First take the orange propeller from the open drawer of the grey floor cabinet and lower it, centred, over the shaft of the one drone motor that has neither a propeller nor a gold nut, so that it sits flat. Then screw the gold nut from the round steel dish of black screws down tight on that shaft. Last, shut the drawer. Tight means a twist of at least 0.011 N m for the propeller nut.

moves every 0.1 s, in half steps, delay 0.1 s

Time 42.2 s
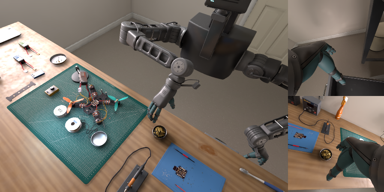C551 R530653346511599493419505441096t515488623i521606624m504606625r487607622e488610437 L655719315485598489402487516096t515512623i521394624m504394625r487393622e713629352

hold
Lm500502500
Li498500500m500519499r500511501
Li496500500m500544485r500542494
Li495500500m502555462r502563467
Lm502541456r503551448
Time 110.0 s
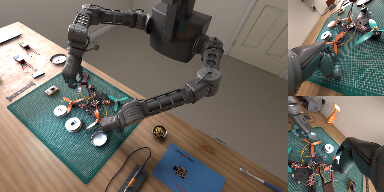C551 R431642376498600492471492405008t517531606i518564608m507544574r490540566e428614493 L470678338502600500599498488018t516477606i517430607m507457574r490459566e575623368

hold
hold
hold
hold
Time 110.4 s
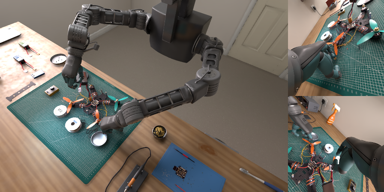C551 R431642376498600492471492405008t517531606i518564608m507544574r490540566e428614493 L470678338502600500599498488018t516477606i517430608m507457574r490459566e574623369

L498504501
L496504501i499497501
hold
hold
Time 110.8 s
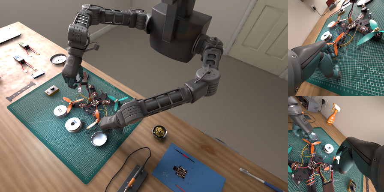C551 R431642376498600492471492405008t517531606i518564608m507544574r490540566e428614493 L469678339503600500599498488020t516477606i516427608m507457574r490459566e573623369

L500500500i500501500
Li500502499
hold
Li500502499
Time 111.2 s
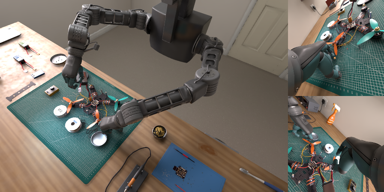C551 R431642376498600492471492405008t517531606i518564608m507544574r490540566e428614493 L469678338503600500599497488019t516477606i517428608m507457574r490459566e573623369

Li500501500
hold
hold
hold
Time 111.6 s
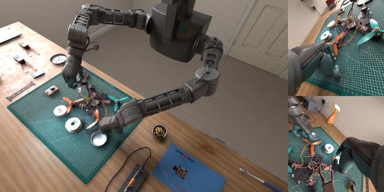C551 R431642376498600492471492405008t517531606i518564608m507544574r490540566e428614493 L469678339503600500599497488019t516477606i517429608m507457574r490459566e573623369

hold
hold
L500494500
L498490501
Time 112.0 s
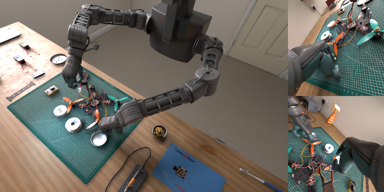C551 R431642376498600492471492405008t517531606i518564608m507544574r490540566e428614493 L469678339503600500599497488019t516477606i517429608m507457574r490459566e573623369

L498488500
L500492500
L506494499
L511498498
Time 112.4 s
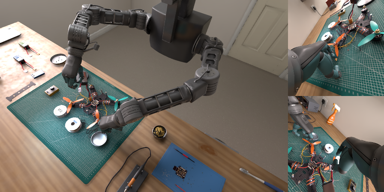C551 R431642376498600492471492405008t517531606i518564608m507544574r490540566e428614493 L469676339503600500599497488019t516477606i517429608m507457574r490459566e574622369

L511504498
L504508499
L500508500
L498506500
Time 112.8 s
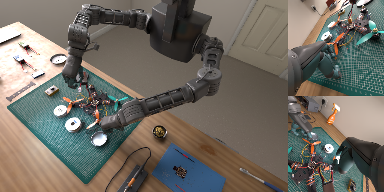C551 R431642376498600492471492405008t517531606i518564608m507544574r490540566e428614493 L470677338503600500599497488019t516477606i517429608m507457574r490459566e575622368

L500504500
hold
hold
hold
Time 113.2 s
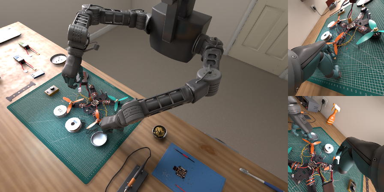C551 R431642376498600492471492405008t517531606i518564608m507544574r490540566e428614493 L470677338503600500599497488018t516477606i517430607m507457574r490459566e575622368

L498502500
L496502501
L494502501
L494502501
L492502500i500498501
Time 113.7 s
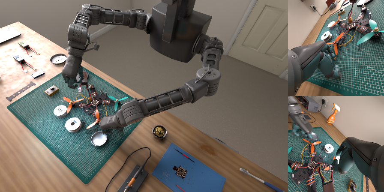C551 R431642376498600492471492405008t517531606i518564608m507544574r490540566e428614493 L469677338503600500599497488018t516477606i517430607m507457574r490459566e574623369

L491504502
L493504503
L494502501
L492498500
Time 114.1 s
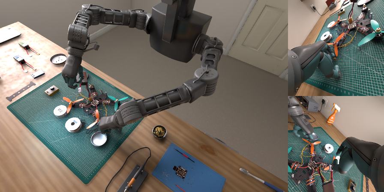C551 R431642377498600492471492405008t517531606i518564608m507544574r490540566e428614493 L468678339503600500599497488019t516477606i517429608m507457574r490459566e572623370

L492498500i500501500
L491496502
L492494500
hold
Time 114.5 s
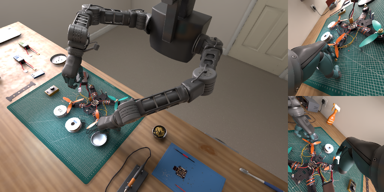C551 R431642376498600492471492405008t517531606i518564608m507544574r490540566e428614493 L466677339503600500599497488019t516477606i517429608m507457574r490459566e570623370

L498498500
hold
hold
L498498500501500506500t501495500i500505500
L496496499501500515500
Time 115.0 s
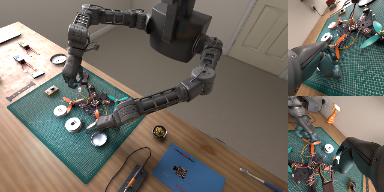C551 R431642376498600492471492405008t517531606i518564608m507544574r490540566e428614493 L466677339503600500599497488018t516477606i517430608m507457574r490459566e570623370

L494498499502500519500i501505500
L492500500502500517500i501505500
L494506501502500511500t500499500
L496510501t500498500
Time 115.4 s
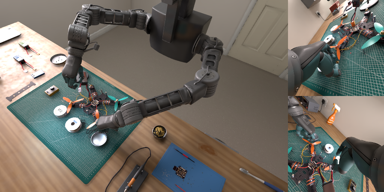C551 R431642376498600492471492405008t517531606i518564608m507544574r490540566e428614493 L464677339491600501599509488010t517472606i518437608m507457574r490459566e574626368

L500512500t500497500
L500510500t500500499i500502499
L500508500t500498499i500503498m500500498r500500497
L500506500t501500500i500501500m500499500r500501500
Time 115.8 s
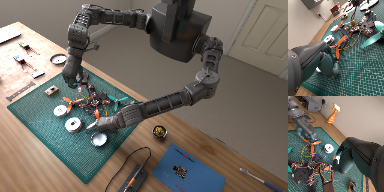C551 R431642376498600492471492405008t517531606i518564608m507544574r490540566e428614493 L464679339490600501599510488007t517470606i518439608m507457574r490459566e574627368

Lt500497499i500502499m500500498r500500498
Lt500499500i500498501m500500502r500500502
Lr500500501
Lt500500501
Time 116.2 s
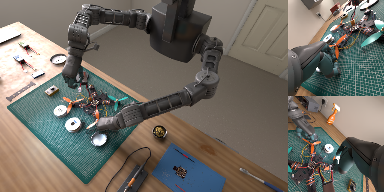C551 R431642376498600492471492405008t517531606i518564608m507544574r490540566e428614493 L464679339490600501599510488005t517468605i518439608m507457574r490460566e574627368

hold
Lt500501501
L498504500t500501501
Lt500496501i500505500
L498504500
Li501505500
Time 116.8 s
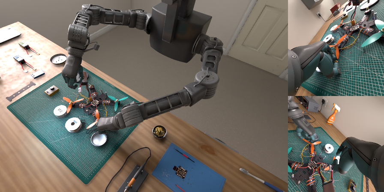C551 R431642376498600492471492405008t517531606i518564608m507544574r490540566e428614493 L464679339490600501599510488002t518466606i518440608m507457575r490460566e574627368

Lt500498500i501505500
Lt500503500i500501500
Lt500501499i500502498m500500498r500500499
Lt500500499m500500497r500500497
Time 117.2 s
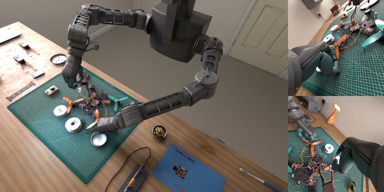C551 R431642376498600492471492405008t517531606i518564608m507544574r490540566e428614493 L463679339490600501599510488000t517465606i519444608m507457575r490460566e574627368

Lt500498500i500503499m500500497
Lt501498500m500500497r500500497
Lm500500497r500500497
Lt501498500m500500497
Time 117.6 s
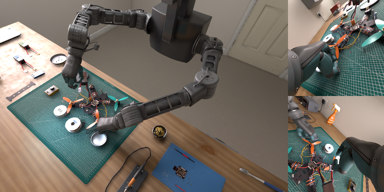C551 R431642376498600492471492405008t517531606i518564608m507544574r490540566e428614493 L463680339490600501599510488000t517465605i519445608m507457571r490460562e574627368

Lm500500497r500499498
Li500503499m500500497r500499498
hold
L500496500
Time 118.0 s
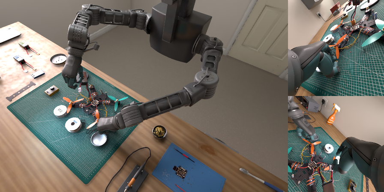C551 R431642376498600492471492405008t517531606i518564608m507544574r490540566e428614493 L463679339490600501599510488000t518464605i519445608m507457567r490459559e574627368

L500488500
L500476500
L500464500t500496499m500499500r500499500
L498458501
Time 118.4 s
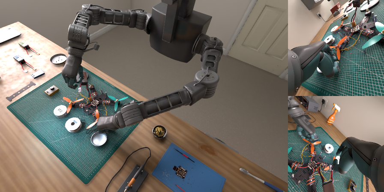C551 R431642377498600492471492405008t517531606i518564608m507544574r490540566e428614493 L463675339490600501599510488000t518464606i519446608m507456566r490459559e574625369

L495456505
L485462511
L475470519
L463484528
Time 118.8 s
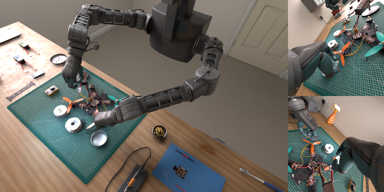C551 R431642376498600492471492405008t517531606i518564608m507544574r490540566e428614493 L461668341490600501599510488000t518464606i519445608m507456566r490458559e571622370

L455492533
L458502529
L468508521
L483510512
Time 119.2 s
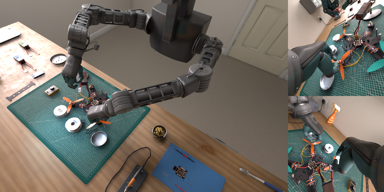C551 R430642377498600492471492405008t517531606i518564608m507544574r490540566e428614493 L453668346491600501599510488000t518464606i519445608m507456566r490458559e565622373

L492508506
hold
hold
hold
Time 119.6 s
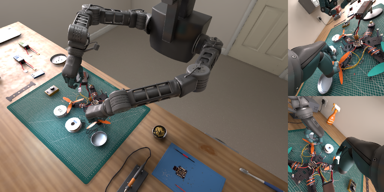C551 R431642376498600492471492405008t517531606i518564608m507544574r490540566e428614493 L452669347490600501599510488000t518464606i519445608m507456566r490458559e564622374

L500502500
L500506500
hold
L500506500
L502508500
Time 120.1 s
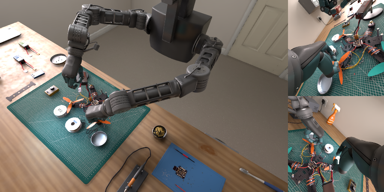C551 R431642376498600492471492405008t517531606i518564608m507544574r490540566e428614493 L452669347490600501599510488000t518464606i519445608m507456566r490458559e564622374

hold
L502510500
L500508502
hold
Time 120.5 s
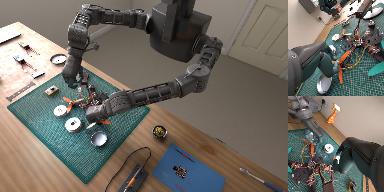C551 R431642376498600492471492405008t517531606i518564608m507544574r490540566e428614493 L452670347490600501599510488000t518463606i519445608m507456566r490458559e564623373

Lt500498499i501504498
hold
hold
hold
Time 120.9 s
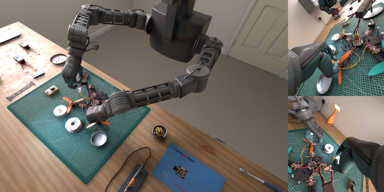C551 R430642376498600492471492405008t517531606i518564608m507544574r490540566e428614493 L452670347490600501599510488000t517464606i519445608m507456566r490458559e564623373

hold
L501504502500510500500
L500504502500520500500
L500504502500524500500
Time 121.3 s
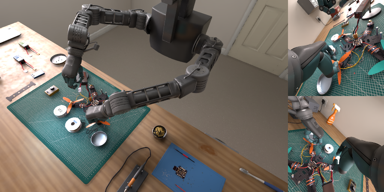C551 R431642376498600492471492405008t517531606i518564608m507544574r490540566e428614493 L452670347490599502598510482000t517464606i519445608m507456566r490458559e562624374

L500504502500524500500
L500504500500526500500
L500504500500524500500
L500504500500516500500
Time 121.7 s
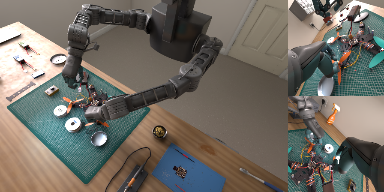C551 R431642376498600492471492405008t517531606i518564608m507544574r490540566e428614493 L451670347490599504593510466000t517464606i519445608m507456566r490458559e555627379

hold
hold
hold
L500502500
Lt501498499i500502499
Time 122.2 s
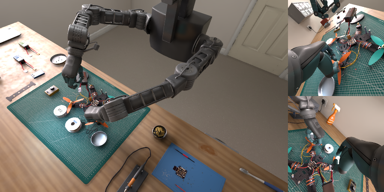C551 R431642376498600492471492405008t517531606i518564608m507544574r490540566e428614493 L451670347490599504592510463000t517464606i519445608m507456566r490458559e553627381

L502500500t500499500i500501500
Lt500501500i500499500
Lt500504501i500497500
Lt500506501i500494500
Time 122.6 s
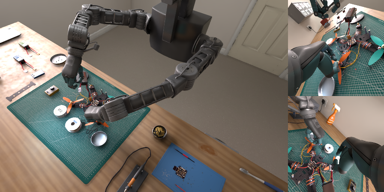C551 R431642376498600492471492405008t517531606i518564608m507544574r490540566e428614493 L452670347491599504592510463000t517464606i519445608m507456566r490458559e553627380

Lt500504500i499493500m500501504r500501503
L498500500m500501505r500501505
Lm499500506r500501505
L500498500r500501504
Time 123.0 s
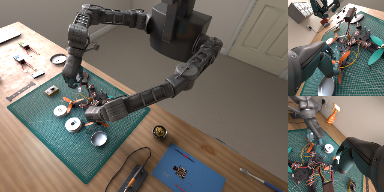C551 R431642376498600492471492405008t517531606i518564608m507544574r490540566e428614493 L452670347491599504592510463006t517469606i518438608m507457570r490459563e553627380

L500488500m500500503
L500476500
L504462501496502501500m500500501
L508456500494504501500
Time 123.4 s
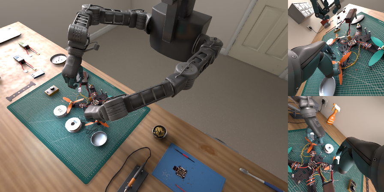C551 R431642376498600492471492405008t517531606i518564608m507544574r490540566e428614493 L451667347490599504592510463007t517469606i518437608m507457574r490460566e553625380

L509466498
L502486499498502500500
hold
hold
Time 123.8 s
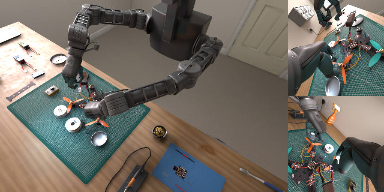C551 R431642376498600492471492405008t517531606i518564608m507544574r490540566e428614493 L453662347490600501592509461007t517469606i518437608m506456574r490460566e554623380

hold
Rt500502499i500498499 L515490497489508504500
Rm500500499r500500499 L530480497476518505500
Rt500501500m499500500r501500500 L540476495468524505500
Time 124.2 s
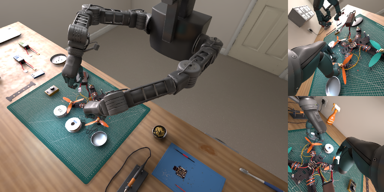C551 R430642377498600492471492405007t517531606i518563607m507544574r490540566e428614493 L454660347489599496590509457007t517469606i518437608m506456574r490460566e560621376

Rt500501500i500499500m500500499r500500499 L540482497468524505500
Rm500500498r500500498 L540484497468522507500
L540486497470522507500
Rt500499501m500500502r500500502 L540484497470524505500
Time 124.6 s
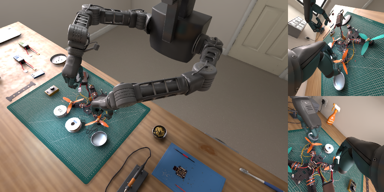C551 R430642377498600492471492405005t517533606i518562607m506544572r490540564e428614493 L462656345483596476582500442007t517469606i518437608m506456574r490460566e573617370

Rt500499501m500500502 L538484497470524505500
Rm500500502r500500502 L536484496468524505500
Rm500500501 L531488497468522507500
L525492500470522505500
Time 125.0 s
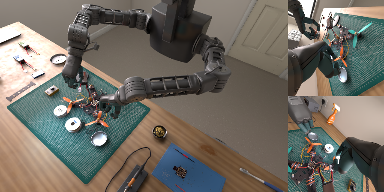C551 R431642376498600492471492405005t517532607i518562607m506543573r490540566e428614493 L469653343473588460571489430007t517469606i518437608m506456574r490460566e584615367

L518494502470522505500e532486495
L514494503468524505500
L514494503468524507500
L514496501470522505500
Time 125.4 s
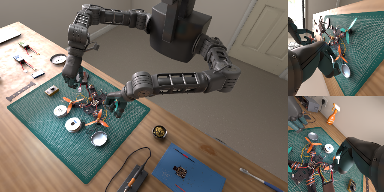C551 R431642376498600492471492405006t517532607i518562607m506543574r490540566e428614493 L472651343462576447560476424007t517469606i518437608m506456574r490460566e591613366

L514494501470522505500
L514496501468522505500
L514496501468524507500
L514496501470524507500
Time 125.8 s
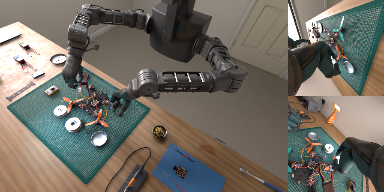C551 R431642376498600492471492405006t517532607i518562607m506543574r490540566e428614493 L475650343450561438549461422007t517469606i518437608m506456574r490460566e597613365

L514496503470522505500
L514496501468522505500
L513496499468522505500
L513496499468524507500
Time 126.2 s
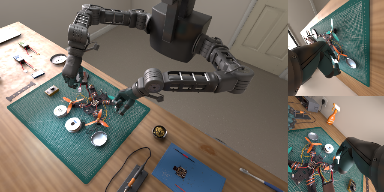C551 R431642376498600492471492405006t517532607i518562607m506543574r490540566e428614493 L477648343438545436538446425007t517469606i518437608m506456574r490460566e603614365

R500502498 L515496499470524507500
R506506491 L515496499470522507500
R515512481500502500500 L515496499468522505500
R526520467500504500500 L513496499468522505500
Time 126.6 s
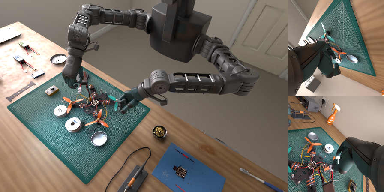C551 R431643375498600492471492405006t517532607i518562607m506543574r490540566e429615491 L479647343426528439529432433007t517469606i518437608m506456574r490460566e610616365

R533528456500506500500 L513496499468522505500
R538532451500506500500 L513496497468522507500
R536530451500506500500 L515496497470524507500
R536530453500506500500 L513496497470524505500
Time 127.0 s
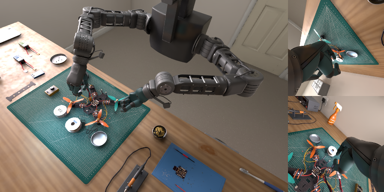C551 R438649367498600492468492406006t517532607i518562607m506543574r490540566e432616482 L481645343416512447523419446007t517469606i518437608m506456574r490460566e616619365

R536532453500506500500 L513494497468522505500
R535534455 L511494496468522507500e526508504
R533536456500504502500 L513496497468522507500e526508504
R530538458 L513496497468524507500
